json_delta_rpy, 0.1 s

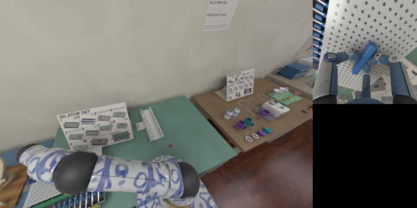R 337 532 91, 0 0 -100, 100 1 0, 11, tips 0 -18 133, 6 9 129, -6 9 128. Base. Camera 18 124 769, 67 -25 -70, -34 -94 0

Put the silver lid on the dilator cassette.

{"arm": {"position": {"x": -14.3, "y": -0.8, "z": -0.5}, "grip": 0.00}}
